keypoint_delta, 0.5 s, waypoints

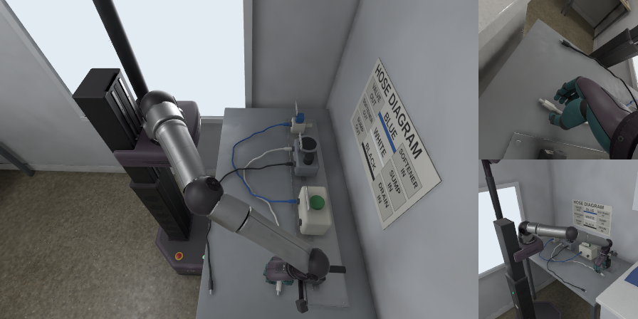R 108 930 170, 20 98 -6, -95 21 22, 30, tips 15 24 125, 21 69 125, 4 69 125, -12 69 121, -28 72 109. Base. Camera 975, -3 80 60, 100 4 0

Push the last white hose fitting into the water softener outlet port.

R492528502469510507486499503t501508499i500495499m500496499r500496500l500495500 B500500500
